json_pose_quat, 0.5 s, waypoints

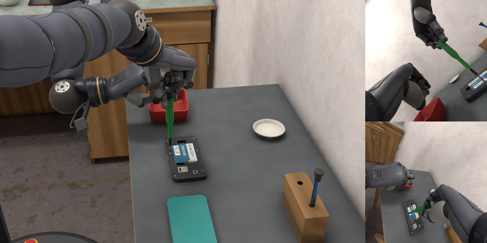R 427 -96 1022, 5 2 -100, 57 82 5, 1, tips 16 37 125, 15 61 125, 7 45 63, -10 43 56, -22 42 51. L 418 21 961, 83 26 -49, -51 2 -86, 0, tips 21 -44 81, 17 -48 124, 6 -44 74, -10 -40 66, -23 -38 60. Base. Camera 509 -868 1489, -6 83 -56, 100 7 -1
{"right": {"position": [0.427, -0.096, 1.022], "rotation": [0.022, 0.302, 0.953, 0.018], "gripper": 0.001, "thumb": [0.016, 0.037, 0.125], "index": [0.015, 0.061, 0.125], "middle": [0.007, 0.045, 0.063], "ring": [-0.010, 0.043, 0.056], "little": [-0.022, 0.042, 0.051]}, "left": {"position": [0.418, 0.021, 0.961], "rotation": [0.430, -0.648, 0.570, -0.264], "gripper": 0.000, "thumb": [0.021, -0.044, 0.081], "index": [0.017, -0.048, 0.124], "middle": [0.006, -0.044, 0.074], "ring": [-0.010, -0.040, 0.066], "little": [-0.023, -0.038, 0.060]}, "base": [0.000, 0.000, 0.000]}

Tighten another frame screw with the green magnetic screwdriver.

{"right": {"position": [0.426, -0.096, 1.026], "rotation": [0.022, 0.251, 0.968, 0.014], "thumb": [0.018, 0.055, 0.118], "index": [0.018, 0.042, 0.118], "ring": [-0.010, 0.042, 0.056], "little": [-0.021, 0.041, 0.051]}, "left": {"index": [0.017, -0.048, 0.125], "middle": [0.006, -0.044, 0.075]}, "base": [0.001, 0.000, 0.001]}
